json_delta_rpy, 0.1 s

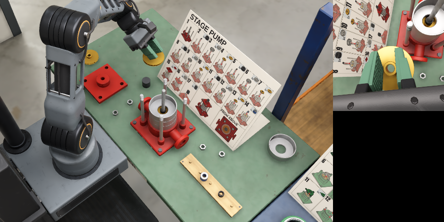R 445 82 240, 22 -68 -70, -96 -29 -2, 21. Base. Camera -99 -590 1254, 36 39 -85, 76 -65 2

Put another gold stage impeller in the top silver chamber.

{"arm": {"position": {"x": -12.6, "y": -22.5, "z": 8.3}, "rotation": {"roll": 0.1, "pitch": 0.3, "yaw": -1.9}, "grip": 0.18}}
